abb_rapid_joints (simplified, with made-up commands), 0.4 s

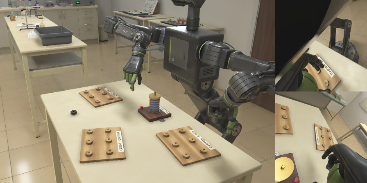R joints 105 17 -94 118 70 -68 68, 380 74 145, -1 -2 -100, 77 64 -2, 42, tips 15 8 118, 15 86 119, 6 44 74, -10 40 66, -21 39 59. L joints 100 95 -90 85 123 -115 -110, 266 517 136, 0 0 -100, 35 94 0, 55, tips 15 -12 124, 24 -81 125, 7 -82 126, -9 -40 66, -21 -39 59. Torso joints 410. Base. Camera 907 1089 605, -43 -81 -39, -89 46 0
T_ROB_R: MoveAbsJ [105.4,17.2,-93.6,117.7,70.3,-68.1,67.8], v10, fine, tool0;
T_ROB_R: g_MoveTo 41.7;
T_ROB_R: Set_thumb [14.7,7.9,117.5];
T_ROB_R: Set_index [15.2,85.8,118.9];
T_ROB_R: Set_middle [6.0,43.5,74.3];
T_ROB_R: Set_ring [-9.8,39.9,65.9];
T_ROB_R: Set_little [-21.4,38.6,59.3];
T_ROB_L: MoveAbsJ [99.7,94.8,-90.4,84.8,123.4,-115.3,-109.7], v10, fine, tool0;
T_ROB_L: g_MoveTo 54.9;
T_ROB_L: Set_thumb [15.1,-11.9,124.4];
T_ROB_L: Set_index [23.5,-81.4,125.5];
T_ROB_L: Set_middle [6.8,-82.2,125.6];
T_ROB_L: Set_ring [-9.5,-40.3,65.7];
T_ROB_L: Set_little [-20.9,-39.4,59.3];
Set_torso [409.9];
Set_base [0.0,0.0,0.0];

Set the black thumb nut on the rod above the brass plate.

T_ROB_R: MoveAbsJ [100.5,24.8,-97.4,107.8,70.2,-59.2,51.2], v300, fine, tool0;
T_ROB_R: g_MoveTo 41.5;
T_ROB_R: Set_thumb [14.6,7.9,117.5];
T_ROB_R: Set_index [15.3,86.3,119.3];
T_ROB_R: Set_middle [6.1,43.7,73.7];
T_ROB_R: Set_ring [-9.8,39.9,65.8];
T_ROB_R: Set_little [-20.8,38.7,59.2];
T_ROB_L: MoveAbsJ [99.7,94.8,-90.4,84.7,123.4,-115.4,-109.8], v10, fine, tool0;
T_ROB_L: g_MoveTo 55.2;
T_ROB_L: Set_thumb [15.2,-11.2,124.4];
T_ROB_L: Set_middle [6.7,-82.6,125.6];
T_ROB_L: Set_ring [-9.5,-40.3,65.2];
T_ROB_L: Set_little [-21.6,-39.4,59.7];
Set_base [0.1,-0.1,0.0];
